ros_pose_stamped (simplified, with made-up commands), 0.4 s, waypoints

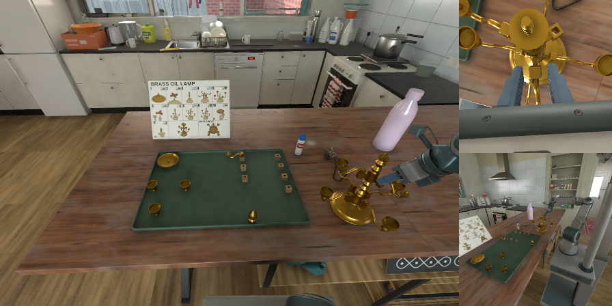R 415 -327 1091, 41 17 -90, 37 -93 0, 30. Base. Camera 8 149 1542, 76 0 -65, -1 -100 0
pose: {position: {x: 0.4148, y: -0.3273, z: 1.0905}, orientation: {x: -0.956, y: -0.184, z: -0.223, w: 0.045}}
gripper: {position: 0.0301}
base: {forward: 0.0000, left: 0.0000, turn_left: 0.000}

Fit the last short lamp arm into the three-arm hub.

pose: {position: {x: 0.4188, y: -0.3208, z: 1.1774}, orientation: {x: -0.956, y: -0.193, z: -0.218, w: 0.043}}
